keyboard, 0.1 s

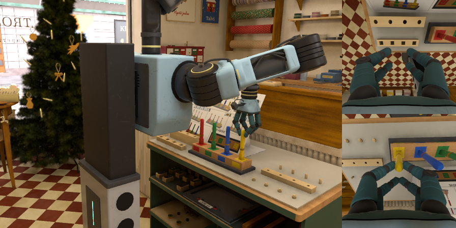R 294 324 1098, 0 100 0, -60 0 80, 10, tips 19 -13 131, 19 13 131, -19 6 128, -19 -6 128. L 19 287 1378, 0 100 -1, 61 -1 -79, 30, tips 18 23 131, 19 -23 131, -19 -23 131, -19 23 131. Base. Camera 481, 0 23 97, 100 -1 0

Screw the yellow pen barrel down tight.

R> a1 e1 x10 thumb 0 -4 2 index 0 6 3 middle 0 2 1 ring 0 -3 1 L> x1
